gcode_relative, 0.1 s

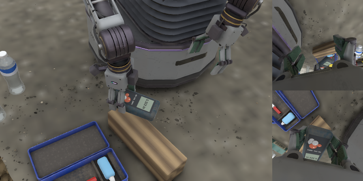R 374 -321 198, -2 8 -100, -69 72 8, 72. L 392 -38 267, -2 -30 -95, 99 13 -6, 98. Camera 875 -546 853, -58 32 -75, 43 90 4

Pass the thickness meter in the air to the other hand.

T1 G91 G1 X0.7 Y16.2 Z0.8 A0.9 B-0.4 C6.5 S61.7
T2 G91 G1 X1.1 Y0.0 Z-1.1 A-0.8 B-1.0 C-2.8 S96.4
